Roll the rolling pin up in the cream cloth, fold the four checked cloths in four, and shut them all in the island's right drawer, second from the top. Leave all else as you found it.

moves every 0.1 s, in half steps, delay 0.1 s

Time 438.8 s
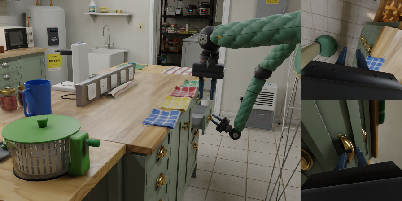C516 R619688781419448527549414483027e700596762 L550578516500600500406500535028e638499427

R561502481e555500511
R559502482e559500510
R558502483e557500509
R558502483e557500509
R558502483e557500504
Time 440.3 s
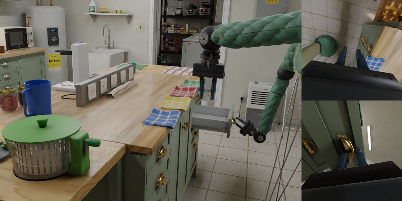C516 R659688767419448527549414483027e740596763 L551577516500600500406500535028e638499427

hold
R520502497
R539502490e532496499
R552502485e545496496
R548502486e539496496
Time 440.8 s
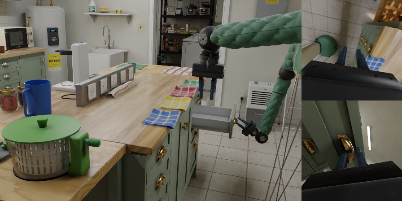C516 R664688765419448527549414483027e745596763 L550578516500600500406500535028e637499427

R533502492
hold
hold
L501498502
R503502503
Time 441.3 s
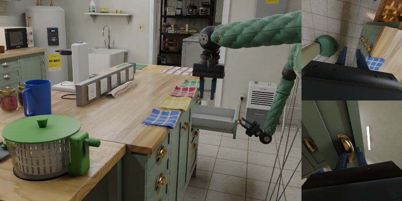C516 R668688763419448527549414483027e747596762 L550578516500600500406500535028e637499427

R511502500
R520502497e521496499
R528502494e530498495
R528502494e528496496
R518502497e517496500
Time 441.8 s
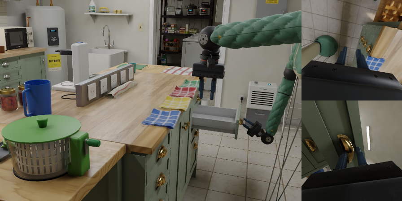C516 R672688762419448527549415483027e752596761 L550578516500600500406500535028e637499427

hold
hold
hold
R513502500
R522502496e523496498
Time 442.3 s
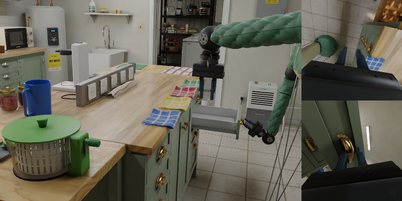C516 R673688762419448527549415483027e752596761 L550578516500600500406500535028e637499427

R528502494e531496493
R528502494e530496493
R520502497
hold
hold
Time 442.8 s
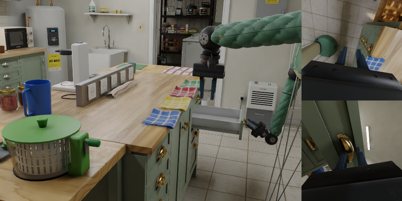C516 R678688760419448527549415483027e757596759 L551578516500600500406500535028e637499427

hold
R511502500
R520502497
R528502494
R528502494e525496497
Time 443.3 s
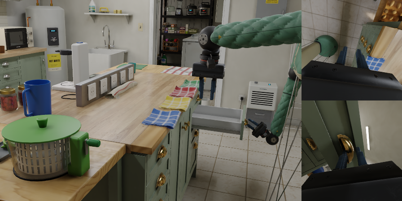C516 R680688759419448527549415483027e759596759 L550578516500600500406500535028e637499427

R520502497
hold
hold
hold
R513502500
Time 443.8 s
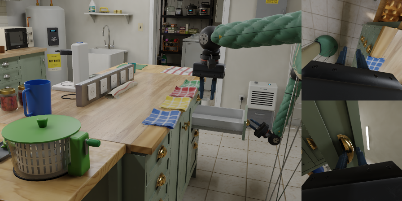C516 R682688759419448527549415483027e761596758 L550578516500600500406500535028e637499427

R522502496e523496493
R528502494e531496491
R528502494e529496491
R518502497
hold
